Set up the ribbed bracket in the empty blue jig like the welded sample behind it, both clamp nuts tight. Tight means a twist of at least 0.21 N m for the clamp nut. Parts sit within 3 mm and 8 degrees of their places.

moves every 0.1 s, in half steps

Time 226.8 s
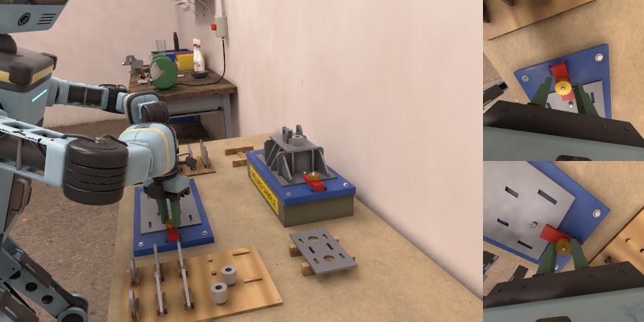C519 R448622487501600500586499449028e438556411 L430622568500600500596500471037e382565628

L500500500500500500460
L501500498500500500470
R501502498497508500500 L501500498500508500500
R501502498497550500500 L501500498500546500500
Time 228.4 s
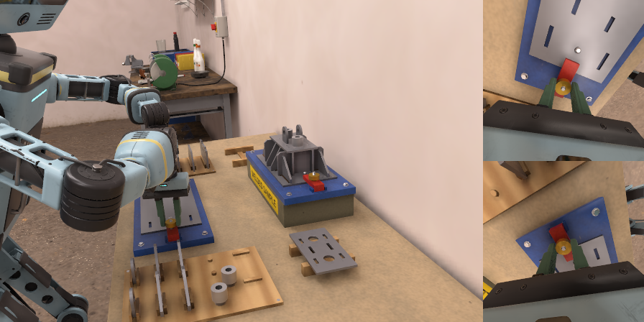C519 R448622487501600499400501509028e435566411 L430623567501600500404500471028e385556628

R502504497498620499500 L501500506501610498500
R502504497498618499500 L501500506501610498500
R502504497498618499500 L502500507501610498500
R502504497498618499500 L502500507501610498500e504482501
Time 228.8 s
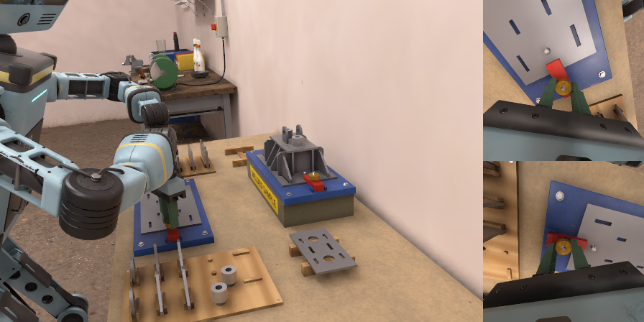C519 R448622487501600500444501583028e433570411 L430623567500600499415500552028e386553629

R502504497498618499500 L503500505501610498500
R504504495497618500500 L503500505501610498500
R504504495497618500500 L505500507501610498500
R504504495498618499500 L505500504500610497500e502484501
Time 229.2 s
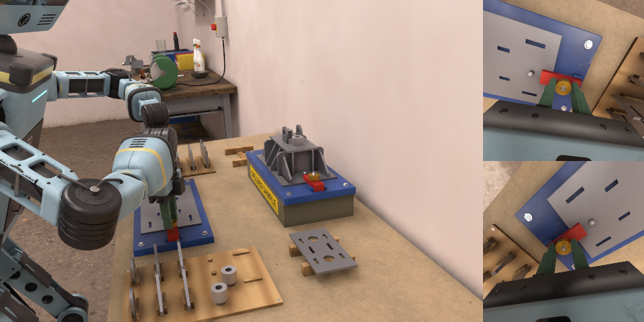C519 R448622487500600500529500596028e431576412 L430623568499600500482500598028e387550628

R504504495498618499500 L505500504500610497500
R502504494497620500500e489520504 L506500502500610497500
R503504492497612500500 L506500502500602497500
R503504492497568500500 L506500502500564497500
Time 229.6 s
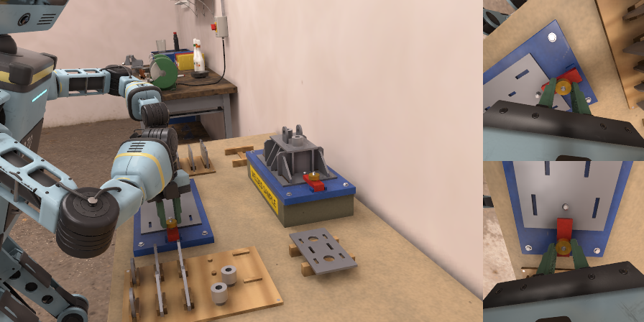C519 R448622488500600500589500545028e429580413 L430623568500600501556500583028e387548628

R503504492497526500500
hold
hold
R503506492497500500514 L506500499498498499514
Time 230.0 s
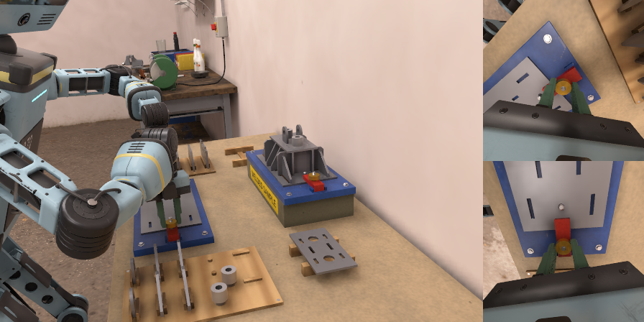C519 R448622488500600500591500540028e428581413 L430623568500600501559500580030e387547628

hold
L501502498500500500500
L500500500
R499498502500492500500 L499500502500492500500
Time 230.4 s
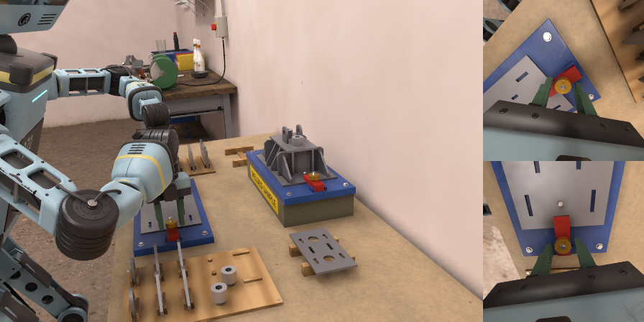C519 R449623487500600499592500540042e428581413 L430623568500600500559500580042e388548628

R499498502500452500500 L499500502500450500500
R500500500500410500500 L500500500500408500500e497506500
R500500500500390500500 L500500500500390500500
R499500502502386501500 L500500500500386500500
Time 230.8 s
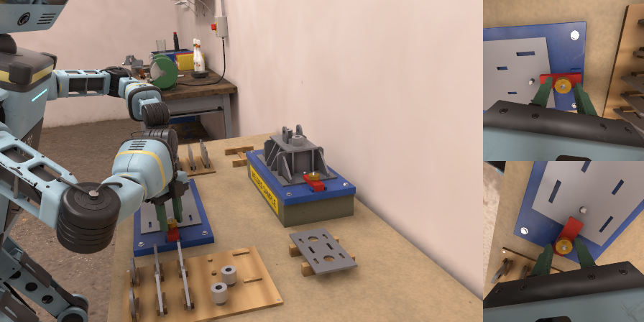C519 R448623487501600499546501589042e430577412 L430623568500600500495500600042e387549628

R499500502502384501500 L500502500500384500500e499510502
R502498501500384500500 L500500500500386500500
R500498500500386500500 L500500500500386500500
R499498502500386500500 L500498500500386500500
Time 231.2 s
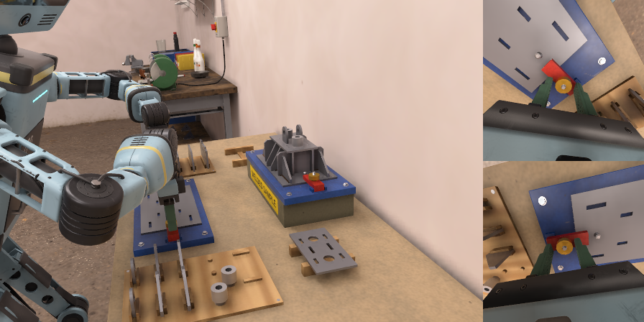C519 R448623487501600499461501592042e432573411 L430623568501600500420501560042e386552629

R499500502499386502500e510474497 L498500499500386500500e498510499
R502500501500386503500 L500500500500386500500
R502500501502386501500 L500502500499386502500
R499502502500386500500 L500502500499384502500e497512500
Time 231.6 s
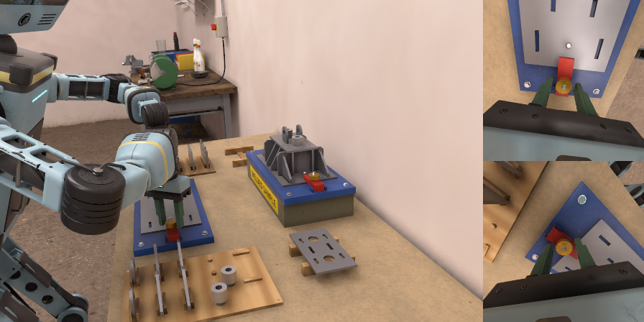C519 R448623487501600499404501529042e434568411 L430623568501600500403501477042e385555629

R499500502500386500500 L500500500500384500500
R500500500502386501500 L500498500502386501500
R500498500502386501500 L499500502499386502500
R500500500500386500500e507476501 L500500500500386500500e496510499
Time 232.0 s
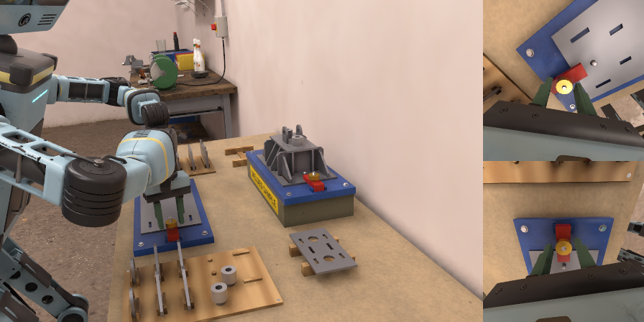C519 R448623487501600499416500446042e435564411 L430623568501600500455500411042e384558629

R500500500500386500500 L500500500500386500500
R500500500499386502500 L500502500500386500500
R499500502499386502500 L498502499500386500500
R500498503500386500500 L500500500500386500500e497512498
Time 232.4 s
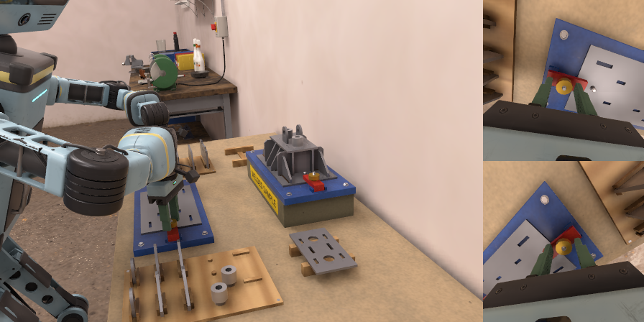C519 R448623487501600499487499401042e437560411 L430623568501600501539500408042e383561628

R500500503500384500500 L500500500499386502500
R500500500502384501500 L500500500500386500500
R500500500502386501500 L498500499500386500500e496514499
R500500500500394500460 L500500500500394500460
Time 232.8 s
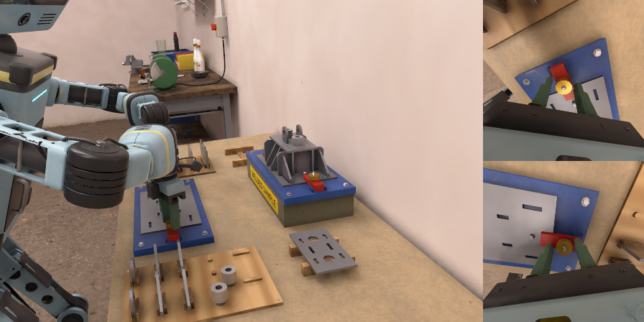C519 R448623487500600499568499426042e438557411 L430623568501600500595500470042e382564628

R499500502500434500460 L499500502500434500460
R500500500500478500463 L500500500500478500460
R499500502
R499500502500508500500 L500500500500508500500
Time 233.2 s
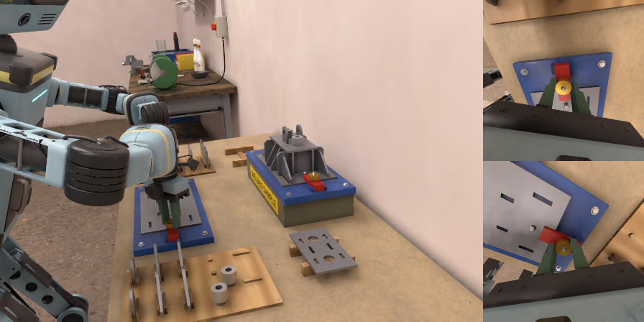C519 R448623487501600499580499440028e438556411 L430623568501600500599499488028e382566628

R499500502500548500500e500500503 L500500500500548500500
R499500502500592500500 L500500500500592500500
R499500502500612500500 L499500502500612500500
R499500502500616500500 L497500500500614500500e506480505
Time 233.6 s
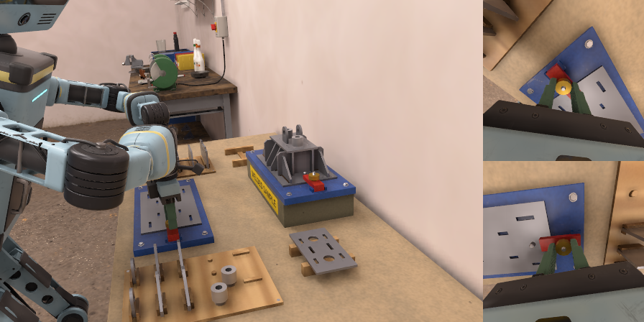C519 R449623487501600499526499403028e437558411 L430623568501600500570500428028e382564628

R499500502500618500500 L497500500500614500500
R498500503500618500500 L497500500500614500500
R498500503500616500500 L497500500500614500500e503482502
R498500503500616500500 L496500502500614500500
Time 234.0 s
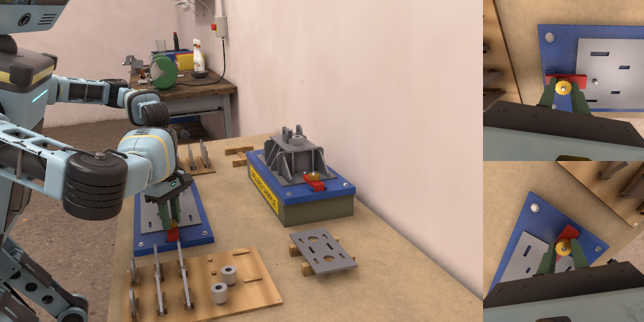C519 R448623487501600499442500418028e436562411 L430623568501600500491500400028e384560628

R498500503500616500500 L496500502500614500500
R498500503500616500500e498514503 L498500503500614500500e503484502
R499500504498616499500 L498500503500616500500
R499500504498616499500 L498500503500616500500
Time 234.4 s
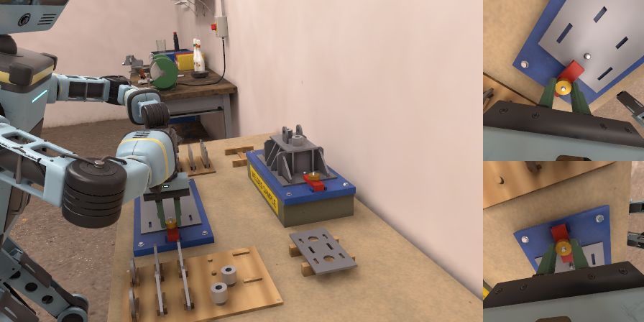C519 R448623487500600498400500491028e435565411 L430623567500600500417500444028e385557629

R500500503500616500500 L496500505500614500500e502486501
R500500503501616498500 L498500506500614500500
R500500503500618497500 L499500504500614500500e503482502
R500500503500618497500 L499500504501614498500
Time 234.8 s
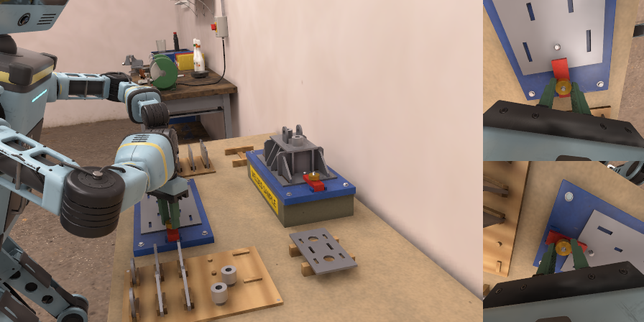C519 R448623487500600499430501571028e434569411 L430623567500600500404500527028e386554629

R503502502500616497500 L499500504501614498500
R503502502498614499500 L501500506501614498500
R502502501498614499500 L501500506501614498500e503482500
R503502500498616499500 L502500504500614500500
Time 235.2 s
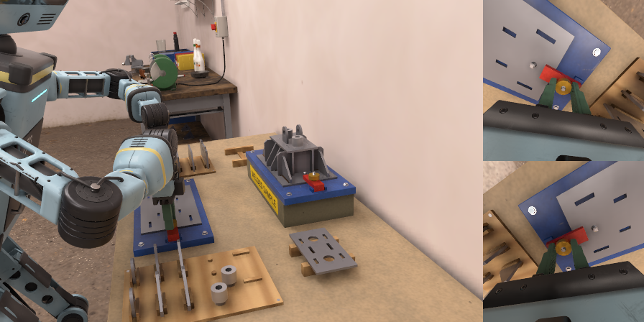C519 R448623487500600500509500600028e431574412 L430623568500600500459500591028e386551628

R503502500498616499500 L502500504500614500500
R503502500497616498500 L502500504500614497500
R503502500497614498500e492520507 L502500504498614499500e502484501
R502502497498606499500 L500500503500606500500
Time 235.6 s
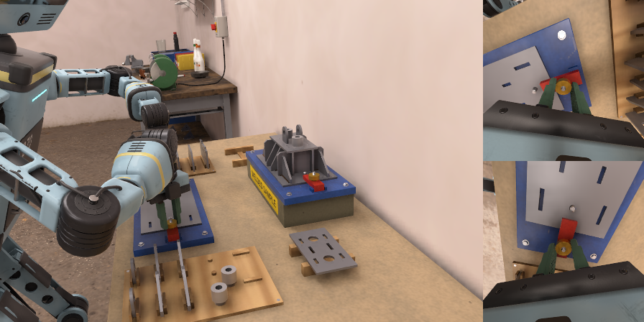C519 R448623488501600499582500558028e429579413 L430623568500600500542500591028e387548628

R502502497500566500500 L502500501500566500500
R502502497497524500500 L502500501500524500500
hold
hold
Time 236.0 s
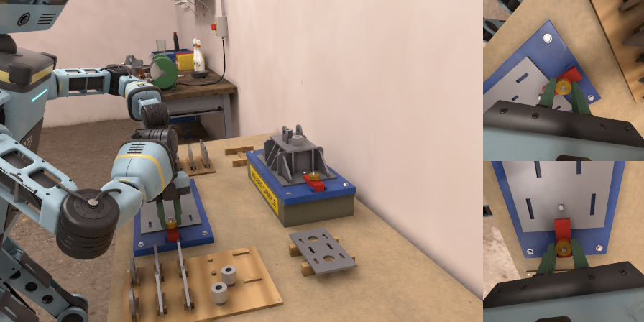C519 R448623488500600499592500540028e428581414 L430623568500600500559500581028e387547628

R502502497500500500514 L502500501500500500514
hold
hold
hold
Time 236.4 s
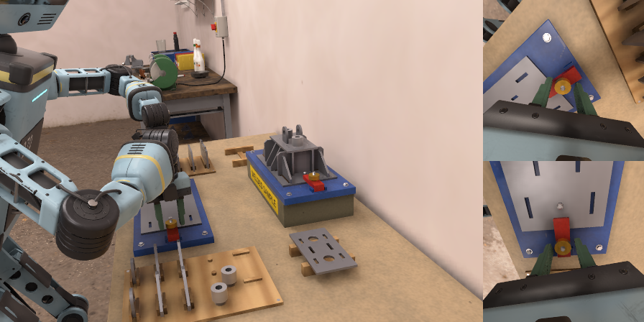C519 R449623487501600499592500540042e428581413 L430623568500600500559499580042e387547628

R497500500500492500500 L500500500500492500500
R499500502500450500500 L500500500500450500500
R500500500500408500500 L498500499500408500500
R500500500500390500500 L500500500500390500500e496508502
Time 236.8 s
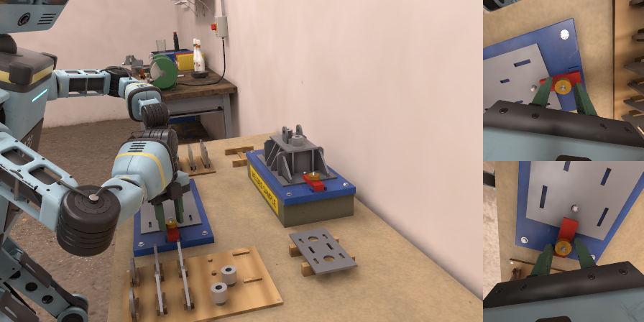C519 R448623487501600499564500577042e429579413 L430623568500600500516500599042e387549628

R500500500499386502500 L500500500500386500500
R502498501500386500500 L500500500500386500500
R500500500500386500500 L500502500500386500500e499510502
R499500502502384501500 L500500500500384500500
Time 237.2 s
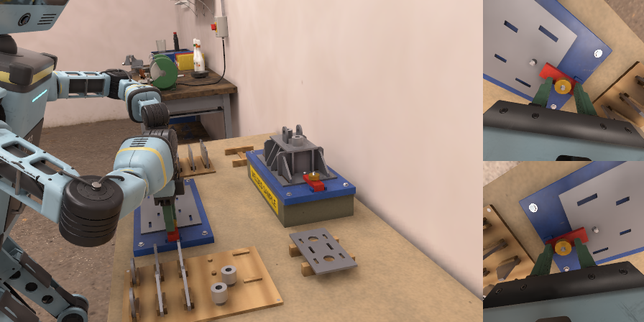C519 R448623487501600499482501598042e432574412 L430623568501600500435500576042e386551629

R500498500500386503500 L500498500500386500500
R500498500500386500500e510472497 L500500500500386500500
R499500502500386500500 L500502500500386500500
R500500503502386501500 L500500500500386500500e498510499
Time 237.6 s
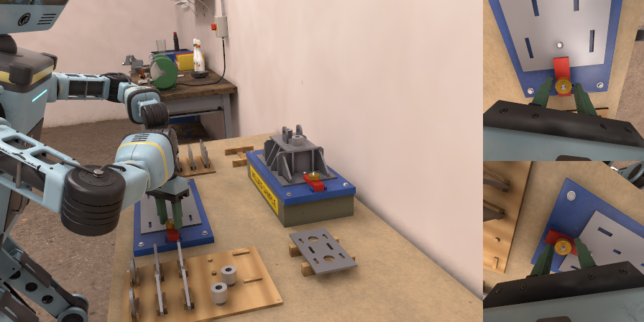C519 R448623488501600499413501549042e434569411 L430623568501600500400501499042e385554629

R500500500502386501500 L500500500499386502500
R500498500500386500500 L500500500499386502500
R500500500500384500500 L500500500500384500500e497512498
R500500503500386500500 L500500500500386500500
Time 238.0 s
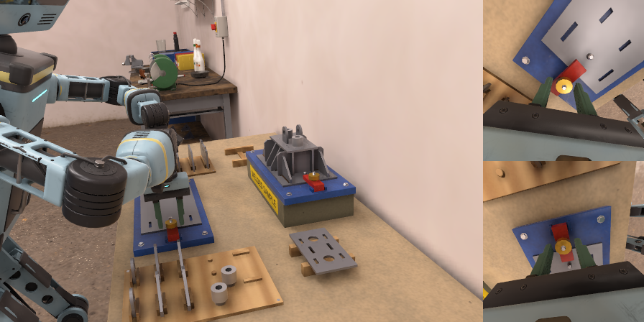C519 R448623488501600499406501465042e435565411 L430623568501600500437501423042e384557629

R500500500500386500500 L500500500500386500500
R500500500499386502500 L497502500499386502500e497516498
R500500500499386502500 L500500500500386500500
R499500502502386501500e507478501 L500500500500386500500
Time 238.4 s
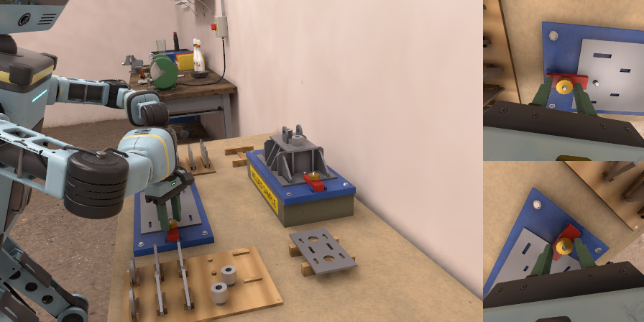C519 R448623488501600499467499406042e437562412 L430623568501600500518500402042e383560629

R499500502502386501500 L500500500500386500500e497512498
R500498500500386500500 L500500500500386500500
R500500500500384500500 L500500500499384502500
R500500500499386502500 L500500500499386502500e497516498
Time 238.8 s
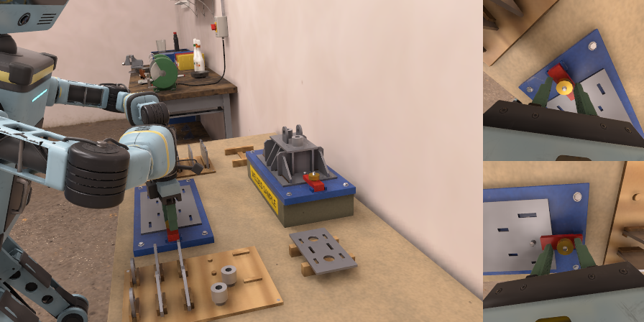C519 R448623488501600499551499414042e438557412 L430623568500600500587500451042e382564628

R500500500500394500460 L501500498500394500460
R502500501500434500460 L500500500500434500460
R500500500500478500460 L500500500500478500466
hold
